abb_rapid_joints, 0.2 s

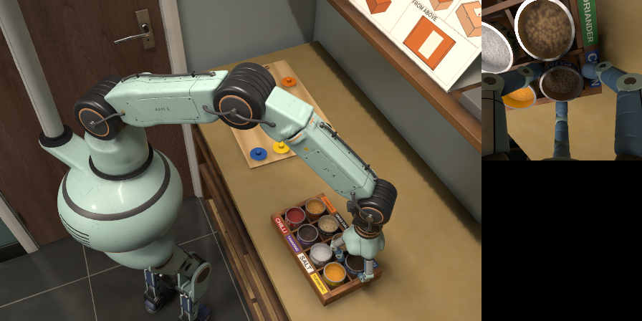R joints 76 62 66 5 51 -6, 148 -622 62, -1 1 -100, 31 -95 -1, 57, tips 0 -36 146, 31 18 146, -32 18 146. Torso joints 322. Base. Camera -448 -759 1090, 51 42 -75, 60 -80 -4
MoveAbsJ [75.8,62.4,66.1,4.5,51.1,-6.5], vmax, fine, tool0;
g_MoveTo 56.8;
Set_thumb [0.0,-36.2,146.3];
Set_index [31.2,18.3,146.3];
Set_middle [-32.0,18.3,146.1];
Set_torso [321.7];
Set_base [0.0,0.0,0.0];

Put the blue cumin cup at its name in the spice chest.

MoveAbsJ [75.8,62.2,66.2,4.5,51.2,-7.0], vmax, fine, tool0;
g_MoveTo 49.5;
Set_thumb [0.0,-30.2,146.3];
Set_index [26.2,15.3,146.3];
Set_middle [-26.9,15.3,146.1];
Set_base [0.1,0.0,0.0];
